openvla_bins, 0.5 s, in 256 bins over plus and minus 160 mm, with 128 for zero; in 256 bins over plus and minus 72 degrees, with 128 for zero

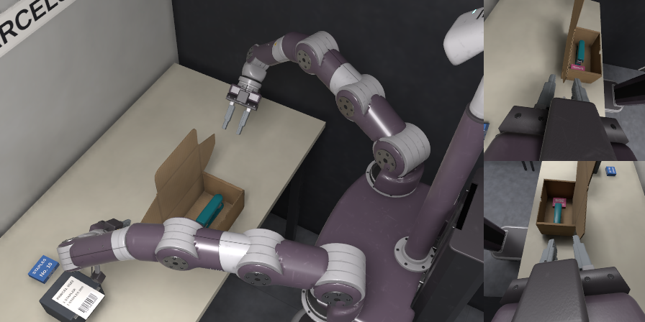R -29 -99 1615, -37 93 7, -93 -37 7, 34. L -281 176 1396, 39 -14 91, 87 37 -32, 34. Base. Camera 1395, 0 -64 -77

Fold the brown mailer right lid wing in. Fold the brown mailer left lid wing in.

103 127 141 118 146 130 92 128 128 128 128 128 128 93 128 128 128
